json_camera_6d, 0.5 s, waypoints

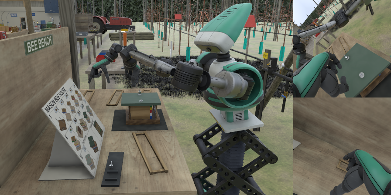R -278 -94 1525, 0 100 5, -100 0 -3, 69, tips 15 -11 123, 15 102 125, 6 43 75, -10 40 66, -21 39 60. L -58 -61 1327, -4 92 40, -13 39 -91, 13, tips 17 -27 106, 17 -67 108, 6 -44 74, -10 -40 66, -22 -39 60. Base. Camera 547, 0 -95 -30
{"right": {"position": [-0.278, -0.094, 1.525], "rotation": [0.032, 0.053, -0.998, -0.999, 0.004, -0.031], "gripper": 0.069, "thumb": [0.015, -0.011, 0.123], "index": [0.015, 0.102, 0.125], "middle": [0.006, 0.043, 0.075], "ring": [-0.010, 0.040, 0.066], "little": [-0.021, 0.039, 0.060]}, "left": {"position": [-0.058, -0.061, 1.327], "rotation": [0.991, 0.089, -0.103, -0.130, 0.393, -0.910], "gripper": 0.013, "thumb": [0.017, -0.027, 0.106], "index": [0.017, -0.067, 0.108], "middle": [0.006, -0.044, 0.074], "ring": [-0.010, -0.040, 0.066], "little": [-0.022, -0.039, 0.060]}, "base": [0.000, 0.000, 0.000]}

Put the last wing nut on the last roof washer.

{"right": {"position": [-0.278, -0.094, 1.525], "rotation": [0.031, 0.053, -0.998, -1.000, 0.004, -0.031], "gripper": 0.068, "thumb": [0.015, -0.011, 0.123], "index": [0.015, 0.104, 0.125], "middle": [0.006, 0.043, 0.075], "ring": [-0.010, 0.040, 0.066], "little": [-0.021, 0.039, 0.060]}, "left": {"position": [-0.088, -0.007, 1.154], "rotation": [0.907, -0.091, 0.411, 0.414, 0.370, -0.832], "gripper": 0.012, "thumb": [0.017, -0.028, 0.106], "index": [0.017, -0.067, 0.108], "middle": [0.006, -0.044, 0.074], "ring": [-0.010, -0.040, 0.066], "little": [-0.021, -0.039, 0.060]}, "base": [0.000, 0.000, 0.000]}
